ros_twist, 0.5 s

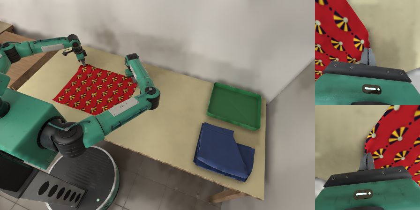R 703 -209 21, 0 0 -100, -72 69 0, 2. L 704 221 36, 1 0 -100, 72 69 1, 2. Base. Camera -56 -628 1006, 53 16 -84, 34 -94 4

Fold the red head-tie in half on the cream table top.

right_twist: {linear: {x: -0.045, y: 0.003, z: 0.119}, angular: {x: 0.00, y: 0.01, z: 0.25}}
right_gripper: {position: 0.000}
left_twist: {linear: {x: -0.046, y: 0.000, z: 0.102}, angular: {x: 0.00, y: 0.00, z: -0.27}}
left_gripper: {position: 0.001}
cmd_vel: {linear: {x: 0.000, y: 0.000}, angular: {z: 0.000}}
